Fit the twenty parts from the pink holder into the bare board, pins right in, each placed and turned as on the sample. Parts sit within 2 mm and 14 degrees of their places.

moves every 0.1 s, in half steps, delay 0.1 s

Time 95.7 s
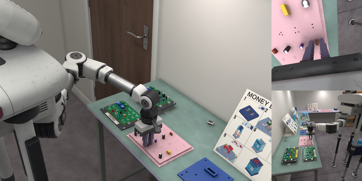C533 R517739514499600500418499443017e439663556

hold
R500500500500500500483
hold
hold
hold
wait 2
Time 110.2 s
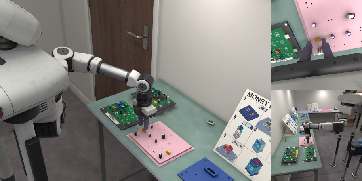C533 R512734538500600500556501417028e426657556

hold
R500500500
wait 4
R500512500500498500500
R500524500
R500524500
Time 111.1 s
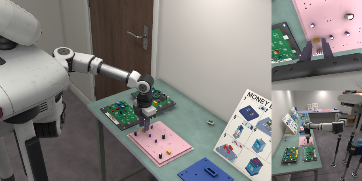C533 R513736538500600500557500418028e427659556

R500516500
hold
hold
hold
R500500500500500500472
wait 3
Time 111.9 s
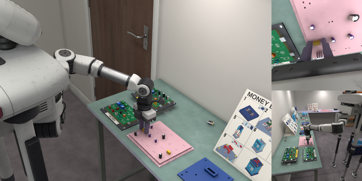C533 R513739538500600500557500418028e427660556

hold
hold
hold
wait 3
R500490500
R497480501
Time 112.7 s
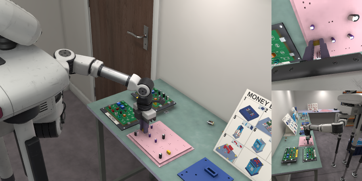C533 R513738538500600500557500418017e427659556

R489464509
R473458519
R450464539
R429480551
R421496559
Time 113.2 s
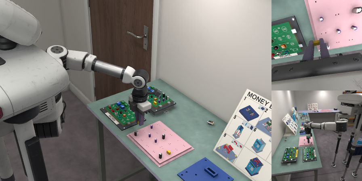C533 R503730545500600500557500418017e415655555

R423510558
R435518547
R451520535
R473516521
R486512510
